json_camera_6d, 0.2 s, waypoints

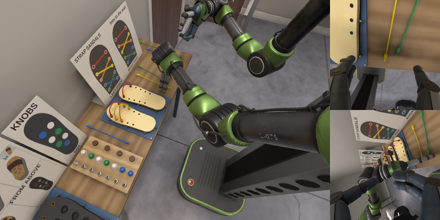R 66 -324 743, -68 73 8, 33 20 92, 29, tips 0 -24 130, 12 23 130, -12 23 131. L 17 -157 881, -3 49 87, 37 -80 47, 126, tips 0 74 146, 12 -73 147, -12 -73 147. Base. Camera 1586, 3 -49 -87
{"right": {"position": [0.066, -0.324, 0.743], "rotation": [-0.659, -0.649, 0.379, 0.331, 0.202, 0.922], "gripper": 0.029, "thumb": [0.000, -0.024, 0.130], "index": [0.012, 0.023, 0.130], "middle": [-0.012, 0.023, 0.131]}, "left": {"position": [0.017, -0.157, 0.881], "rotation": [-0.928, -0.338, 0.158, 0.371, -0.801, 0.469], "gripper": 0.126, "thumb": [0.000, 0.074, 0.146], "index": [0.012, -0.073, 0.147], "middle": [-0.012, -0.073, 0.147]}, "base": [0.000, 0.000, 0.000]}

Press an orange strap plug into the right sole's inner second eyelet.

{"right": {"position": [0.065, -0.325, 0.746], "rotation": [-0.649, -0.653, 0.390, 0.346, 0.203, 0.916], "gripper": 0.028, "thumb": [0.000, -0.021, 0.130], "index": [0.012, 0.020, 0.130], "middle": [-0.012, 0.021, 0.131]}, "left": {"position": [0.018, -0.158, 0.878], "rotation": [-0.928, -0.337, 0.158, 0.371, -0.801, 0.469], "gripper": 0.126, "thumb": [0.000, 0.071, 0.146], "index": [0.012, -0.070, 0.147], "middle": [-0.012, -0.070, 0.147]}, "base": [0.000, 0.000, 0.000]}
